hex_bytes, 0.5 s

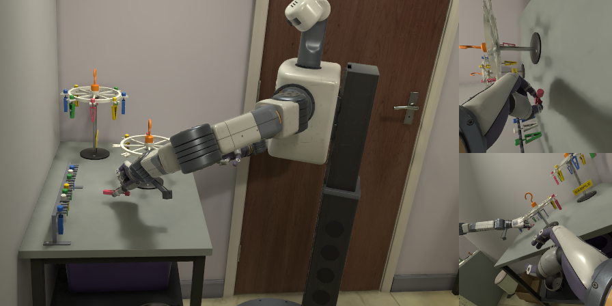R 56 674 1667, -7 20 -98, -98 -18 3, 44, tips 15 17 124, 24 76 125, 7 76 126, -10 40 66, -21 39 60. L -283 704 1407, -69 72 11, -14 2 -99, 5, tips 15 -34 125, 15 -63 126, 7 -44 66, -10 -40 59, -21 -40 53. Base. Camera 748, 3 36 93, 100 -10 0

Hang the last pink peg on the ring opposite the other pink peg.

8008008008008008008CA8008008008008008008008008008008008008008008007C089E73E60AACE4D5FFF80080080080B80D7F78027F27DF7F57F27EA7FE7F47F8800800800
